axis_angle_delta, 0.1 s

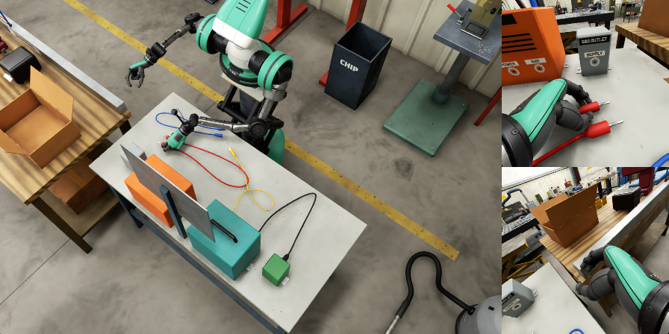R 443 -405 194, 71 41 -57, 50 -87 0, 32, tips 15 23 125, 24 70 125, 6 71 125, -10 40 66, -21 39 60. L 543 -113 16, 21 -50 -84, -97 -23 -10, 15, tips 16 -34 123, 24 -63 125, 7 -64 124, -10 -41 58, -21 -39 54. Base. Camera 1181 1014 1936, -37 -32 -87, -64 77 -1

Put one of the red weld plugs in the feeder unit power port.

right position: 0.0 0.0 0.0; gripper: 3.2; thumb: 0.0 0.0 0.0; index: 0.0 0.0 0.0; middle: 0.0 0.0 0.0; ring: 0.0 0.0 0.0; little: 0.1 0.0 -0.1
left position: -0.2 0.6 1.4; rotation: -0.51 0.40 0.76 1.9; gripper: 0.0; thumb: 0.3 -2.8 -1.3; index: -0.3 1.5 -0.6; middle: -0.1 1.6 -0.7; ring: 0.0 -0.1 -0.2; little: 0.0 0.0 -0.1
base: 0.0 0.0 0.0
